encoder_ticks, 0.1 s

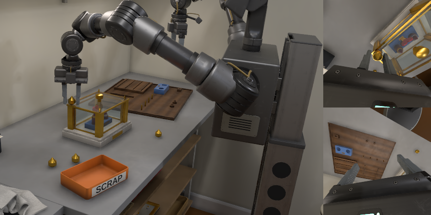R joints 156 41 -119 128 -75 48 143, 366 -286 1083, 0 0 -100, -46 89 0, 110. L joints 119 4 -133 65 -65 43 -99, 641 157 942, 0 0 -100, -93 -37 0, 33. Torso joints 604. Base. Camera 47 1338 1423, 20 -91 -35, -97 -25 8
3822,2514,689,3504,1196,2593,3676,110,3407,2096,535,2789,1308,2537,922,33,604,0,0,2048

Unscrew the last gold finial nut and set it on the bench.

3823,2514,689,3504,1196,2593,3676,110,3406,2096,538,2788,1305,2535,934,20,604,0,0,2048
